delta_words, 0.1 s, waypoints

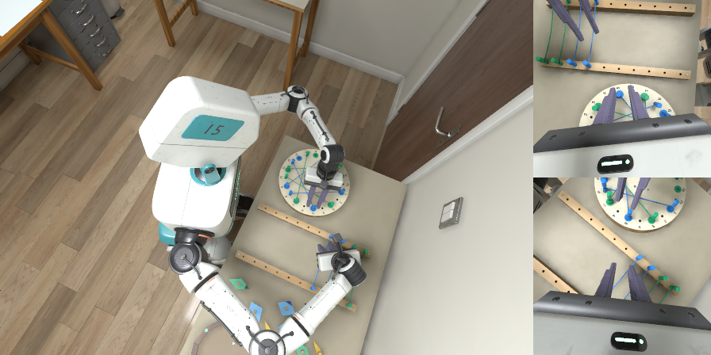R 267 1090 152, -4 92 39, 99 -1 14, 29. L 233 1090 318, -8 92 -38, -98 -1 18, 29. Base. Camera 1184, 4 93 36, 100 -5 0

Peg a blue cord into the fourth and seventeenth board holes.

R left 20 near 50 tipnear 1 L right 30 near 40 ccw 13 B500500500
